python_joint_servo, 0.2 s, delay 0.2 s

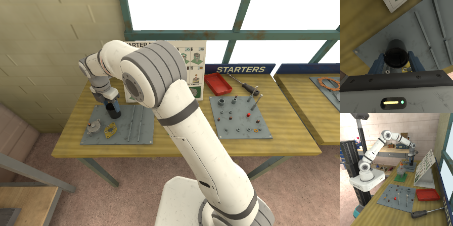R joints -59 40 79 0 61 73, 382 540 61, 0 -1 -100, -23 -97 0, 56. Torso joints 407. Camera -3 168 605, 60 14 -79, 23 -97 0
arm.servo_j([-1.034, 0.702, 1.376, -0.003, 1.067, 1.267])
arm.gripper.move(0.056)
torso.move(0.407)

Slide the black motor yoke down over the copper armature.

arm.servo_j([-1.007, 0.593, 1.430, -0.003, 1.121, 1.235])
arm.gripper.move(0.045)
